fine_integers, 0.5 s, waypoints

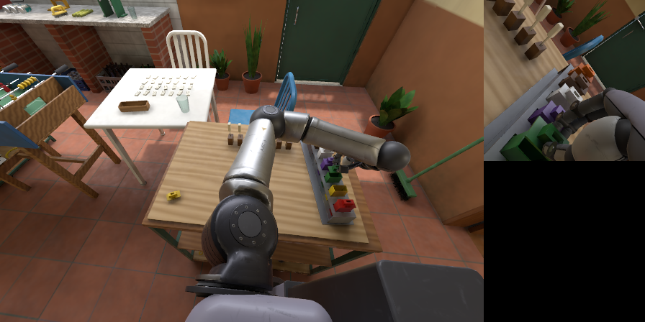R -241 -466 921, 0 0 -100, 10 -100 0, 9, tips 13 29 104, 19 50 106, 5 51 105, -8 36 47. Base. Head -85 52. Camera 54 -77 1419, 5 -61 -79, -100 -9 0
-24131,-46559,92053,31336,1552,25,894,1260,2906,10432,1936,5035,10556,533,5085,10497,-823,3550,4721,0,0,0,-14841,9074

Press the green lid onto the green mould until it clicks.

-24678,-46279,91107,31341,1370,-36,0,1442,4564,9841,1806,4153,10268,527,4308,10175,-821,3554,4713,-3,4,-1,-14836,9074
